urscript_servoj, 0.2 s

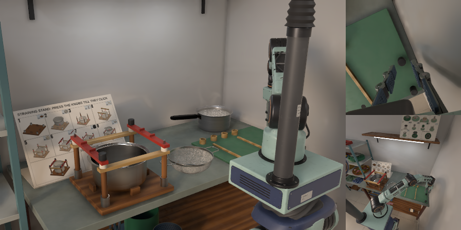R joints 45 61 -4 55 0 60 -38, 482 -507 937, 0 -9 -100, -15 -98 9, 41. Torso joints 425. Base. Camera -652 916 1551, 77 -55 -32, -58 -82 1
servoj([0.7872, 1.0715, -0.0653, 0.9651, -0.0072, 1.0389, -0.6613])
rq_move(178)
set_torso([0.425])
set_base([0.000, 0.000, 0.0000])

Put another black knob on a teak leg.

servoj([0.7861, 1.0861, -0.0656, 0.9579, -0.0072, 1.0316, -0.6591])
